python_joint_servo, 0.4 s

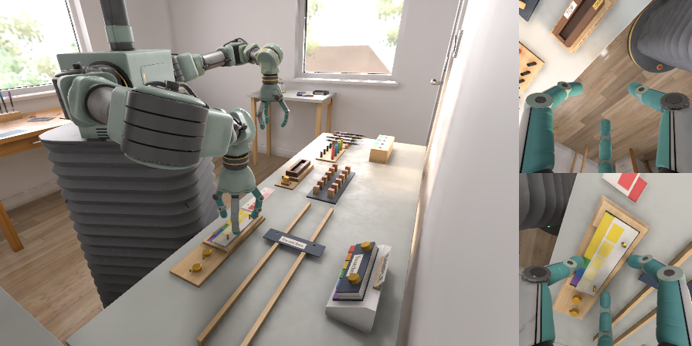R joints 92 46 -111 133 -127 89 -92, 347 -194 49, -3 0 -100, 90 -44 -2, 73, tips 0 -44 146, 39 22 147, -39 22 146. L joints 105 59 -102 123 -116 105 -99, 405 282 170, 0 0 -100, -62 -78 0, 75, tips 0 46 146, 39 -23 146, -39 -23 146. Torso joints 302. Base. Camera 471 -782 460, -10 90 -43, 100 10 -3
right.servo_j([1.613, 0.798, -1.945, 2.326, -2.224, 1.557, -1.601])
right.gripper.move(0.073)
right.move_thumb(0.000, -0.044, 0.146)
right.move_index(0.039, 0.022, 0.147)
right.move_middle(-0.039, 0.022, 0.146)
left.servo_j([1.840, 1.030, -1.772, 2.147, -2.029, 1.840, -1.725])
left.gripper.move(0.075)
left.move_thumb(0.000, 0.046, 0.146)
left.move_index(0.039, -0.023, 0.146)
left.move_middle(-0.039, -0.023, 0.146)
torso.move(0.302)
base.move(0.000, 0.000, 0.000)

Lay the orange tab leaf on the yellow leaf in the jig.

right.servo_j([1.632, 1.029, -1.890, 2.216, -2.168, 1.608, -1.389])
right.move_thumb(0.000, -0.045, 0.146)
right.move_index(0.038, 0.022, 0.146)
right.move_middle(-0.039, 0.022, 0.147)
left.move_index(0.040, -0.023, 0.146)
left.move_middle(-0.040, -0.023, 0.146)
